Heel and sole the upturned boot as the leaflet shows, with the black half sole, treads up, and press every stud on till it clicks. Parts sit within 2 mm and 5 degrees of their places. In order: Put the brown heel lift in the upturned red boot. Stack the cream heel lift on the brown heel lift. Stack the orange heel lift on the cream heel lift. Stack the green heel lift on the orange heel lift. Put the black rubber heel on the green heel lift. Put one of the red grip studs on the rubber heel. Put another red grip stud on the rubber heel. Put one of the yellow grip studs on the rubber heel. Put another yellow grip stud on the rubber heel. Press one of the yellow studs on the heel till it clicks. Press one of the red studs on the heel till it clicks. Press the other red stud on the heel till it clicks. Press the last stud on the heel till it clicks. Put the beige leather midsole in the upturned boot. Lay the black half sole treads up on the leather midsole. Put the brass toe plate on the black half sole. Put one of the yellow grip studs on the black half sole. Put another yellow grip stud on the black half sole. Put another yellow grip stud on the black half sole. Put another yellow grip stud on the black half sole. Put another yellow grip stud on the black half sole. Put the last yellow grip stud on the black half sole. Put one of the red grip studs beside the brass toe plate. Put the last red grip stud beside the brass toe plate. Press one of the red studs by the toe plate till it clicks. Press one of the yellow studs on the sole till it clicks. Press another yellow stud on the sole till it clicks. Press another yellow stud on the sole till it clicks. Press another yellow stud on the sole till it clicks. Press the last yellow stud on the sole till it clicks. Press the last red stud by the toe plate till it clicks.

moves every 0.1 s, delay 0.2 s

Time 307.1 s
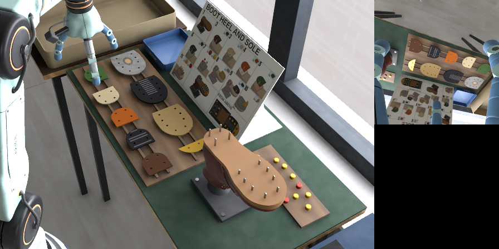C545 R441685487500600499467501595142t500418647i571541647m429541647e425610403

hold
B502502502
B509508507
B517515514
B525522520
B531528525
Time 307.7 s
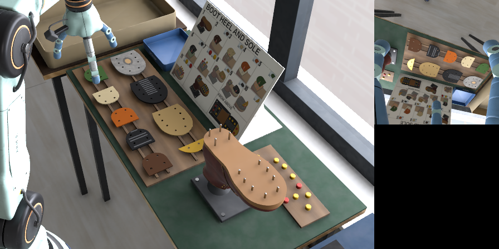C545 R441685489500600500466500594142t500418647i571541647m429541647e425610405

B535532528
B537533530
B537534531
B534531529
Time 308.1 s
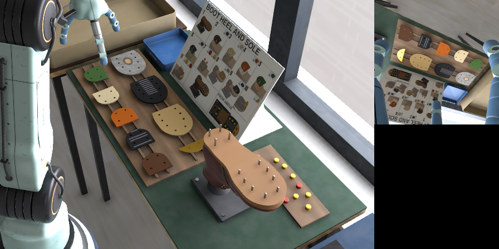C545 R442685508500600499459501591142t500418647i571541647m429541647e432610420

B530527525
B525522520
B517515514
B508508507
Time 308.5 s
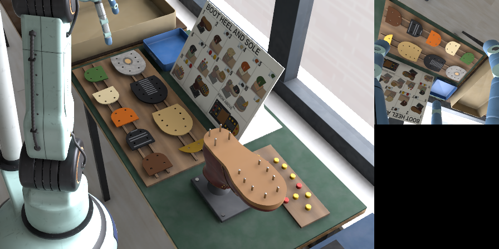C545 R441685528500600499451501587142t500418647i571541647m429541647e438610440

hold
hold
hold
hold
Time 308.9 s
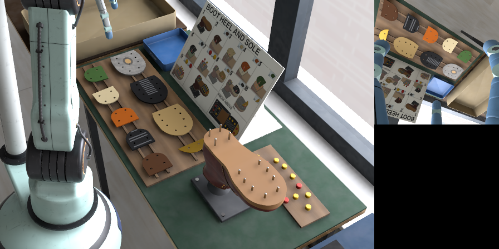C545 R440685532500600499450501586142t500418647i571541647m429541647e440610446

hold
hold
hold
R500501500
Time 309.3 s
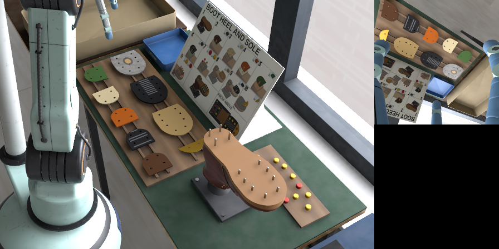C545 R440685532500600499450501587142t500418647i571541647m429541647e440610445

R500507500e500507500
R499516500e501517500
R498521499e501525500
R498519499500500500500e501525499
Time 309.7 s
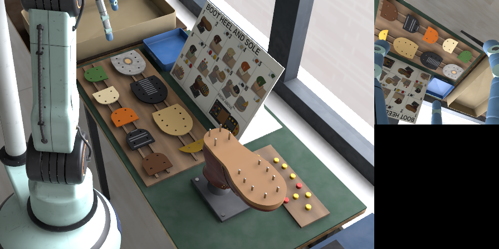C545 R440688532500600499450501587142t500418647i571541647m429541647e440610446

R501514500e501521499
R503507501e500511499
hold
hold
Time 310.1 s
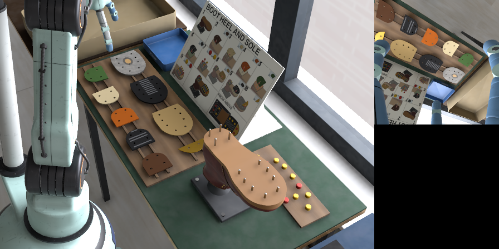C545 R439695531500600499450501587142t500418647i571541647m429541647e440621445

hold
hold
hold
R500500500
hold
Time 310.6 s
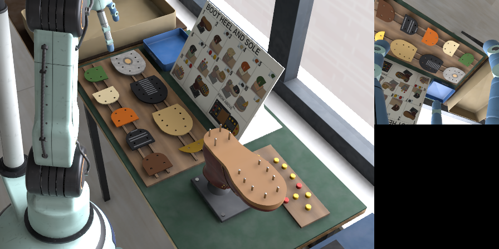C545 R440695531500600499450501587142t500418647i571541647m429541647e440621445

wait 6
R508500492501500500500
R518500482501501500500
R530500470501502500500
R539501462500504499500
R544501456500506499500
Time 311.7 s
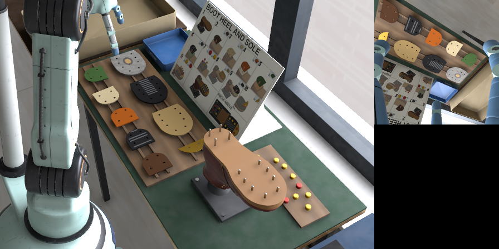C545 R445695526500600500451500587142t500418647i571541647m429541647e441620441

R546501454500507500500
R547502453499507500500
R547503454499507499500
R547504454499508499500
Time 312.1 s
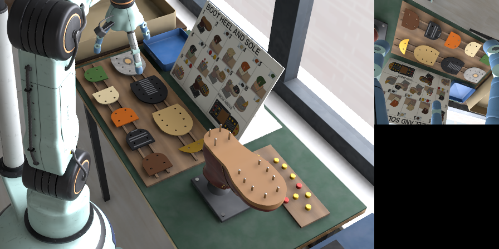C545 R464696507499600501458498591142t500418647i571541647m429541647e440618426

R547505454499508499500
R547505454499508499500
R547506454498508498500
R547507454498508498500
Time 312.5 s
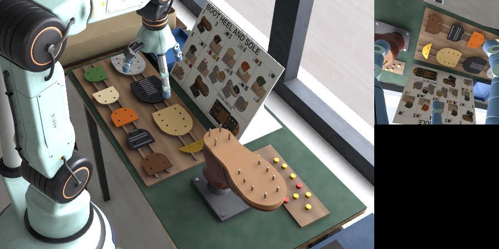C545 R484698487499600502469498595142t500418647i571541647m429541647e433618419

R548508454499508499500
R548508454499507499500
R547510455499507499500
R547512455498508499500
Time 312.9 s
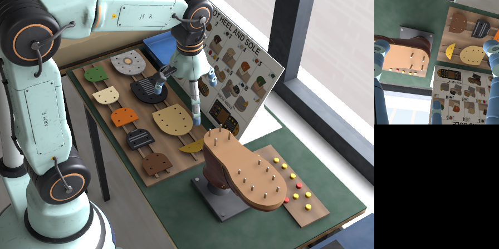C545 R505701467499600502480498598142t500418647i571541647m429541647e431618423

R547513454498508499500
R547515454499508499500
R546516456499507499500
R544518458499506499500
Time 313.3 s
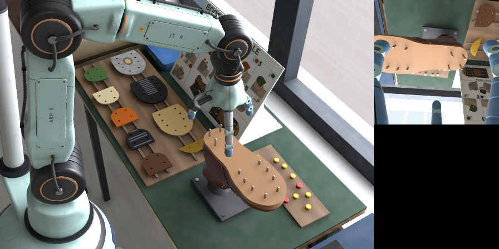C545 R525706447500600501491499600142t500418647i571541647m429541647e441619430

R540519461499504499500
R531516470499503499500
R522512480
R511506490
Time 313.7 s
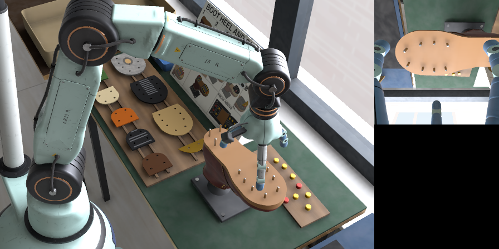C545 R542713430499600501499499600142t500418647i571541647m429541647e457623430

R504502497
hold
hold
R495501508499499500500
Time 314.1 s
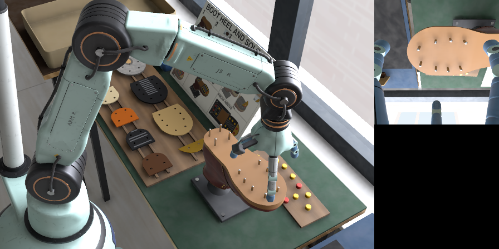C545 R546715426500600500500500600142t500418647i571541647m429541647e463625429

R489501519499498500500
R481500532500496500500
R475501541500494500500
R470504547500492500500
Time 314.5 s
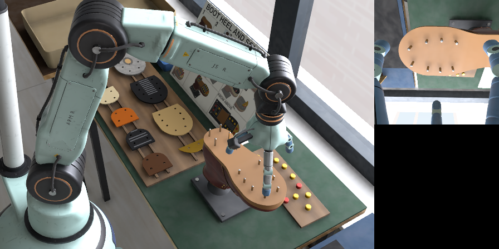C545 R543716432500600499498501600142t500418647i571541647m429541647e461624430

R468505551501491500500
R469507550501491501500
R472509545501492501500
R480509534501495501500
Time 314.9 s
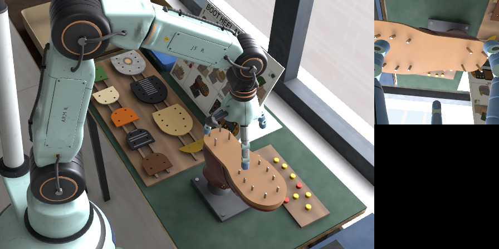C545 R530717452501600499486501599142t500418647i571541647m429541647e452621432

R487507522501497501500
R493504511
hold
hold
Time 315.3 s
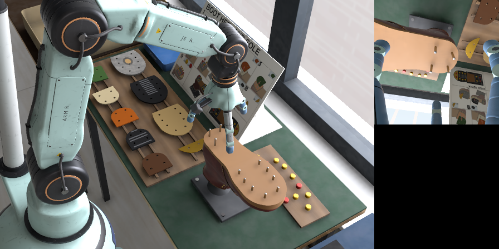C545 R522720465500600499479501598142t500418647i571541647m429541647e450621434

hold
hold
R494500503t500505500i495497500m505497500
R486500506t500512500i490494500m510494500
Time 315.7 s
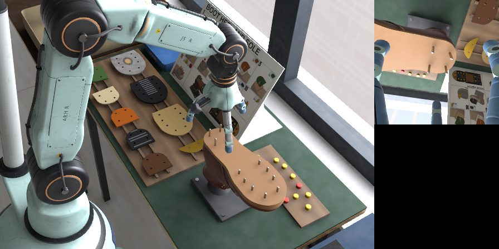C545 R522721466500600500479500598142t500418647i571541647m429541647e450621434

R477501508500498499500i490494500m510494500
R470503511500497500500t500510499i491495499m509495499
R463506514500495500500t500507500i491495500m509495500
R459510516500494500500t500506500i490495500m510495500
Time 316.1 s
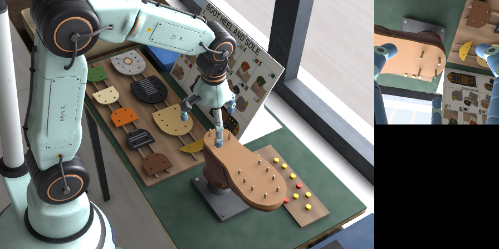C545 R515721468501600500477500597125t500429647i561535647m439535647e446620432

R458515516500493501500t500505500i490494500m510494500
R459520516501493501500t500506500i492495500m508495500
R462526515501493501500t500507500i496498500m504498500
R465532514501493501500t500508500i497498500m503498500
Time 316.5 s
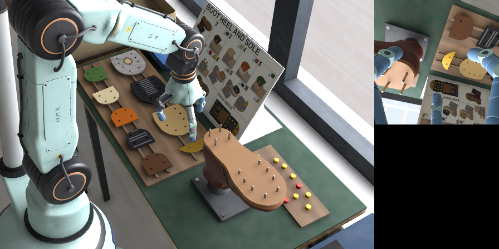C545 R497726475501600499468501595103t500437647i550529647m450529647e439618429

R470537512500493501500t500499500i496498500m504498500
R475541510500493501500t500509500i482490498m518490498
R481544508501493500500t500503500i499500500m501500500
R486545506501494500500t500507500i496498500m504498500
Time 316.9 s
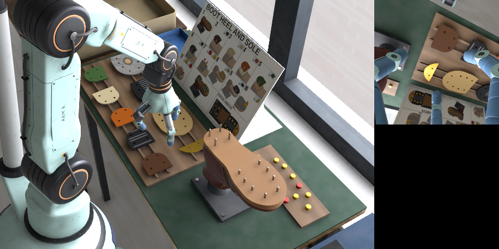C545 R483741481501600499458501591092t500443647i545526647m455526647e441619430

R491542503501495500500t500499500i509505501m491505501
R495537502501496500500t500499500i506503500m494503500
R497529501500497500500
R499520500
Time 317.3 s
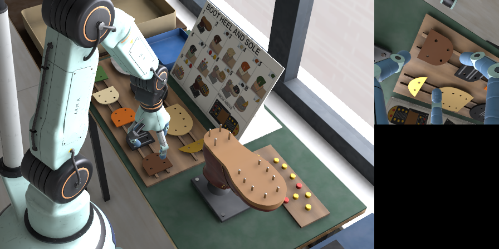C545 R478760483501600500451500587083t500448647i542525647m458525647e450623442

R499510499
R500503499
R500500500501500500500
hold
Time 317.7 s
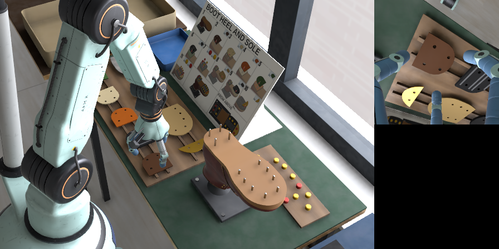C545 R477767483500600500449501586090t500447647i546527647m454526647e456626450

hold
R501513501
R501525501
R501527502
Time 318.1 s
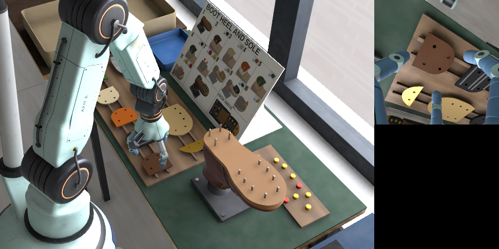C545 R477767483501600501449500586090t500447647i546527647m454527647e456626450

R500523501
R499513500500500500500
hold
R500500500
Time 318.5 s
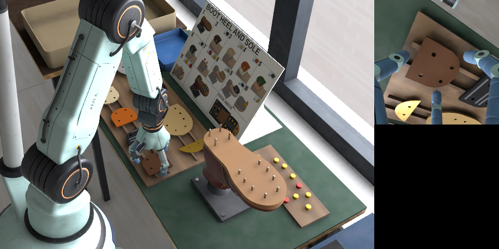C545 R477778484500600500449500586090t500447647i546527647m454527647e463632459

Rt500505500i496497500m504498500
hold
Ri496498500m504497500
Rt500505500i496498500m504497500
Rt500505500i496498500m504497500
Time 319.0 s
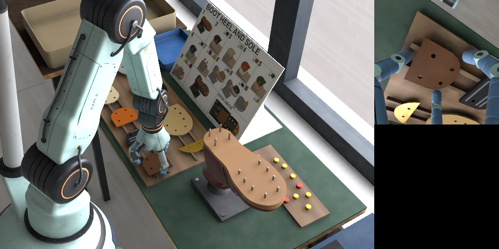C545 R477779484500600500449500586084t500450647i544525647m456525647e463633460

Rt500505498i496498499m504498499
Rt500505496i496498497m504498497
Rt500502500i498499500m502499500
Rt500505501i494496500m507496500
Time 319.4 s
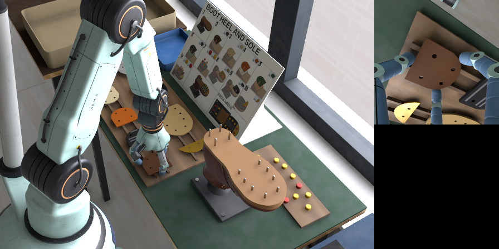C545 R477778484500600500449500586076t500455647i540523647m460523647e463633460

Rt500508501i489493500m511493500
Rt500509499i488493498m512492498
Rt500509498
Rm511493498
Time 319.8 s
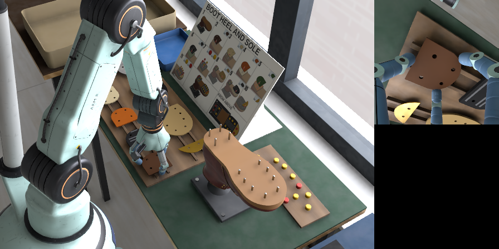C545 R477778484500600500449500586074t500456647i539522646m461523646e463633460

hold
hold
R500489500
R500476499
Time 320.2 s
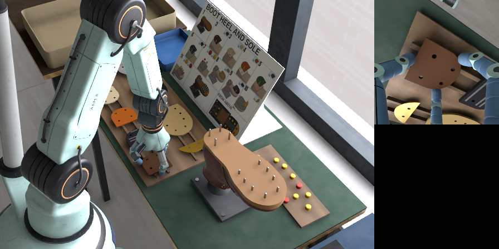C545 R477778484500600500449500586073t500456646i538522646m461522646e463633460

R499460499t500510497i490492498m510494498
R500447499
R504440497
R510436495
